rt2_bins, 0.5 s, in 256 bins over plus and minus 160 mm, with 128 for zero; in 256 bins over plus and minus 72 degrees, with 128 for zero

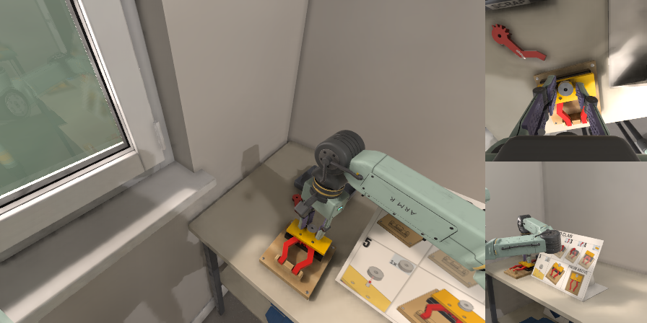R 617 35 71, 1 0 -100, -45 -89 0, 35. Base. Camera 232 40 571, 68 36 -64, 47 -89 0

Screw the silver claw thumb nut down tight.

0 128 128 128 127 128 234 189 128 128 128
